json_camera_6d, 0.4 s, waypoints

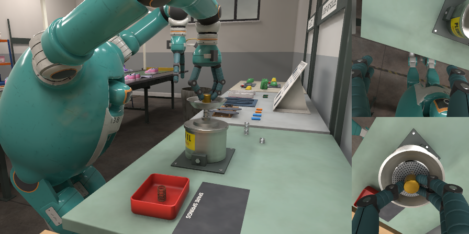R 92 -65 806, 1 97 24, 91 -11 41, 17, tips 0 -17 144, 12 17 146, -12 16 146. L 8 -153 1012, -1 97 25, -10 24 -96, 126, tips 0 75 146, 12 -74 146, -12 -74 146. Base. Camera 333, -1 -97 -24
{"right": {"position": [0.092, -0.065, 0.806], "rotation": [-0.422, -0.214, 0.881, 0.906, -0.106, 0.409], "gripper": 0.017, "thumb": [0.000, -0.017, 0.144], "index": [0.012, 0.017, 0.146], "middle": [-0.012, 0.016, 0.146]}, "left": {"position": [0.008, -0.153, 1.012], "rotation": [0.994, 0.032, -0.100, -0.105, 0.245, -0.964], "gripper": 0.126, "thumb": [0.000, 0.075, 0.146], "index": [0.012, -0.074, 0.146], "middle": [-0.012, -0.074, 0.146]}, "base": [0.000, 0.000, 0.000]}

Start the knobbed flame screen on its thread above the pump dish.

{"right": {"position": [0.092, -0.064, 0.809], "rotation": [0.486, -0.211, 0.848, 0.874, 0.112, -0.473], "gripper": 0.002, "thumb": [0.000, 0.010, 0.130], "index": [0.012, -0.005, 0.137], "middle": [-0.012, -0.006, 0.136]}, "left": {"position": [0.009, -0.153, 1.012], "rotation": [0.994, 0.019, -0.104, -0.105, 0.238, -0.966], "gripper": 0.126, "thumb": [0.000, 0.075, 0.146], "index": [0.012, -0.074, 0.146], "middle": [-0.012, -0.073, 0.146]}, "base": [0.000, 0.000, 0.000]}
